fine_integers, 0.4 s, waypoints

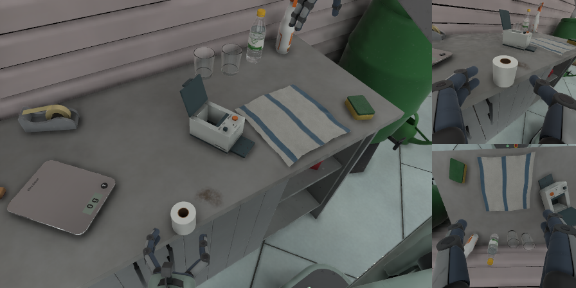R 659 -114 342, 0 0 -100, 0 100 0, 126, tips 0 -75 146, 12 74 147, -12 74 147. L 421 436 60, 80 -56 -24, -57 -82 3, 88, tips 0 53 145, 12 -52 147, -12 -52 147. Camera 171 538 706, 52 -38 -76, -54 -84 5
65941,-11443,34163,2,31414,-2,12610,0,-7487,14559,1152,7361,14675,-1152,7361,14675,42086,43598,6027,21164,-6356,16433,8788,0,5338,14520,1152,-5161,14672,-1151,-5161,14672

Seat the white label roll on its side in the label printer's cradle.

65969,-11465,34141,2,31414,3,12610,0,-7487,14560,1152,7360,14675,-1151,7360,14675,42010,43559,5204,20365,-6685,17132,8834,0,5348,14498,1152,-5198,14670,-1152,-5198,14670
